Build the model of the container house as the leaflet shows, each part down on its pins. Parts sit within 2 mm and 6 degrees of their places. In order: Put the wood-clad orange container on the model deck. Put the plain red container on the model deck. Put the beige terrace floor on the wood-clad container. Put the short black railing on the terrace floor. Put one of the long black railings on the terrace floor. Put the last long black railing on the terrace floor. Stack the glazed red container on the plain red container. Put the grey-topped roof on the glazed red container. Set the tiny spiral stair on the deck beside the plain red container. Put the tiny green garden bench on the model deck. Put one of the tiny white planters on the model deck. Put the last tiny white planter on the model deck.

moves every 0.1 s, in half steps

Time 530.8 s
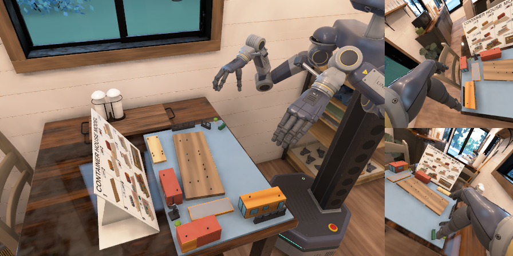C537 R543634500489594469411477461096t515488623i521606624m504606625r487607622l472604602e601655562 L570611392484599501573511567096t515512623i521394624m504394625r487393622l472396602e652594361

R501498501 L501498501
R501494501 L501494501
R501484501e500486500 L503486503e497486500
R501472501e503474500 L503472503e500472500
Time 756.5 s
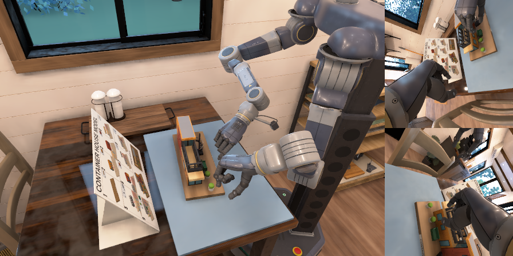C537 R529655419461592494452474416019t515523624i516571625m507543574r490540566l479539560e546607518 L524635359466592479562505422019t515477624i516429625m507457574r490460566l478461560e590643385

R507446578473500491500e526500616
R507448578473500491500e537500616
R508454570477502492500e539494602
R507460561481502494500e537490583
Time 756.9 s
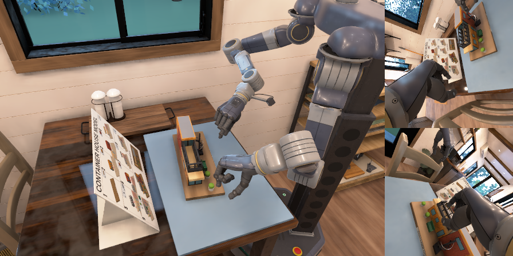C537 R531644434466591476449461423019t515523624i516571625m507543574r490540566l479539560e553607543 L524635360466592479562504422019t515477624i516429625m507457574r490460566l478461560e590643385

R505468548487500496500
R504476537494500497500
R502484524499500499500
R502492513
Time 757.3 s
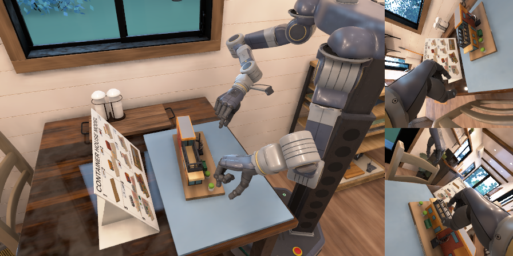C537 R531640441468590472449459425019t515523624i516571625m507543574r490540566l479539560e558604554 L524635359466592479562504422019t515477624i516429625m507457574r490460566l478461560e590643385

R502496507
hold
hold
hold
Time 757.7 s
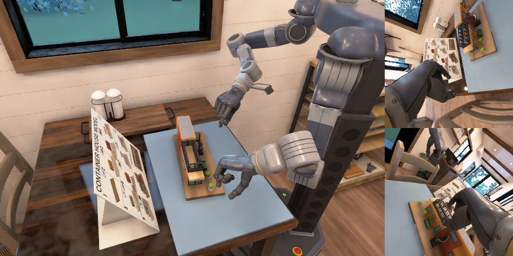C537 R531640441468591472449459425019t515523624i516571625m507543574r490540566l479539560e558604554 L524635359466592478562504422019t515477624i516429625m507457574r490460566l478461560e590643385

hold
hold
hold
hold
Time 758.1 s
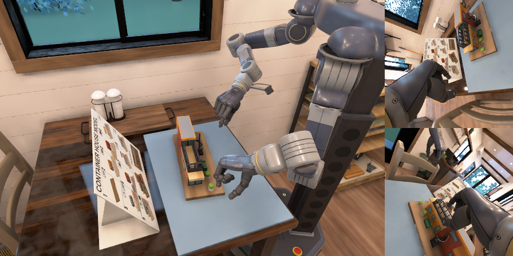C537 R531640441468591472449459425019t515523624i516571625m507543574r490540566l479539560e558603554 L524635359466592478562504422019t515477624i516429625m507457574r490460566l478461560e590643385

done
